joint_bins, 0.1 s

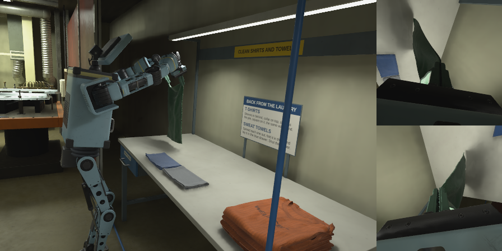R joints 116 -2 -72 39 -103 88 129, 633 -9 1326, 47 15 -87, -88 0 -47, 3. L joints 113 29 -70 57 -96 90 -64, 636 239 1327, 47 -21 -86, 88 0 48, 2. Torso joints 518. Base. Camera -316 -1719 1404, 50 84 -20, 86 -50 6

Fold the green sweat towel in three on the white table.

128 128 128 127 128 128 128 14 128 127 128 127 128 128 128 0 128 129 121 131
